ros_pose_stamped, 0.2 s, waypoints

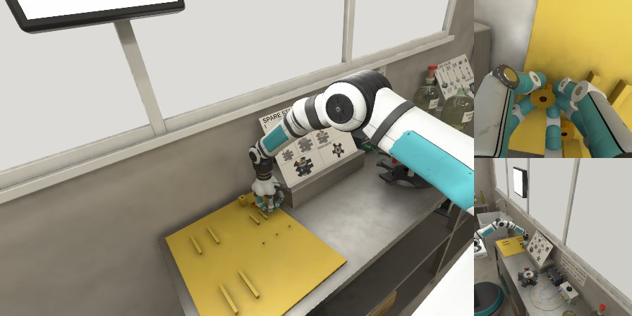R 712 22 847, 0 1 -100, 60 80 1, 16, tips 0 -27 146, 12 -3 148, 5 6 146, -8 11 149, -28 -9 148. Base. Camera 105 424 1489, 78 -39 -48, -52 -84 -16
pose: {position: {x: 0.7120, y: 0.0225, z: 0.8474}, orientation: {x: 0.318, y: 0.948, z: 0.003, w: 0.000}}
gripper: {position: 0.0164}
thumb: {thumb_x: 0.0000, thumb_y: -0.0268, thumb_z: 0.1464}
index: {index_x: 0.0120, index_y: -0.0034, index_z: 0.1483}
middle: {middle_x: 0.0052, middle_y: 0.0062, middle_z: 0.1462}
ring: {ring_x: -0.0076, ring_y: 0.0114, ring_z: 0.1492}
little: {little_x: -0.0279, little_y: -0.0087, little_z: 0.1477}
base: {forward: 0.0000, left: 0.0000, turn_left: 0.000}

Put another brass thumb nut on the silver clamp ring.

pose: {position: {x: 0.7117, y: 0.0225, z: 0.8467}, orientation: {x: 0.318, y: 0.948, z: 0.003, w: -0.001}}
gripper: {position: 0.0018}
thumb: {thumb_x: 0.0000, thumb_y: -0.0181, thumb_z: 0.1414}
index: {index_x: 0.0086, index_y: -0.0024, index_z: 0.1462}
middle: {middle_x: -0.0010, middle_y: -0.0028, middle_z: 0.1397}
ring: {ring_x: -0.0058, ring_y: 0.0073, ring_z: 0.1466}
little: {little_x: -0.0172, little_y: -0.0060, little_z: 0.1428}
base: {forward: -0.0001, left: -0.0001, turn_left: 0.000}
